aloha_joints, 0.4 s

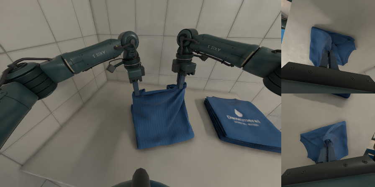R joints 103 29 -91 69 -80 105 119, 542 -193 1040, -9 -6 -99, -97 -22 10, 4. L joints 96 15 -79 76 -80 100 -15, 493 19 1036, -8 -13 -99, 97 21 -10, 5. Torso joints 359. Base. Head 0 36. Camera 117 0 1302, 81 0 -59, 0 -100 0
[1.675, 0.264, -1.374, 1.320, -1.397, 1.738, -0.257, 0.04, 1.803, 0.501, -1.594, 1.208, -1.395, 1.829, 2.071, 0.04, 0.359, 0.000, 0.000, 0.000, 0.001, 0.629]

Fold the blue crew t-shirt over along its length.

[1.701, 0.275, -1.363, 1.387, -1.392, 1.747, -0.199, 0.05, 1.828, 0.553, -1.575, 1.301, -1.385, 1.833, 2.117, 0.04, 0.359, 0.000, 0.000, 0.000, 0.003, 0.629]
